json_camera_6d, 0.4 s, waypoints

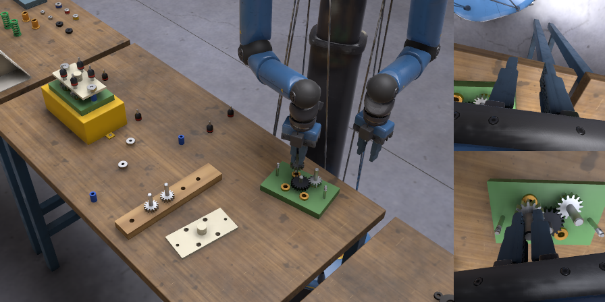R 198 18 1623, 0 73 68, 92 27 -29, 11. L 392 4 1620, 0 73 68, 72 48 -51, 30. Base. Camera 1215, 0 -73 -68
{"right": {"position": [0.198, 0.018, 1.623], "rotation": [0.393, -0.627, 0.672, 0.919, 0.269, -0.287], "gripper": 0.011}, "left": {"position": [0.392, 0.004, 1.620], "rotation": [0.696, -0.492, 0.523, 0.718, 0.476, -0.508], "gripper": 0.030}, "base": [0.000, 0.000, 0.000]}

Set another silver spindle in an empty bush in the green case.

{"right": {"position": [0.198, 0.029, 1.633], "rotation": [0.396, -0.626, 0.672, 0.918, 0.270, -0.290], "gripper": 0.000}, "left": {"position": [0.391, 0.004, 1.619], "rotation": [0.696, -0.492, 0.523, 0.718, 0.476, -0.508], "gripper": 0.030}, "base": [0.000, 0.000, 0.000]}
